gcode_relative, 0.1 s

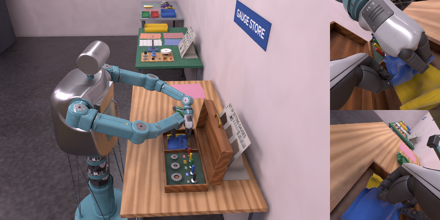R 491 100 77, 0 0 -100, -7 100 0, 0, tips 15 37 125, 23 52 126, 9 51 126. L 579 112 77, 0 0 -100, -24 97 0, 0, tips 15 -40 125, 25 -51 126, 7 -45 124. Base. Camera 551 -1278 1143, -7 84 -53, 100 9 0

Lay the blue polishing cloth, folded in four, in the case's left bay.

T1 G91 G1 X-1.1 Y7.9 Z-7.7
T2 G91 G1 X-0.5 Y8.3 Z-8.1
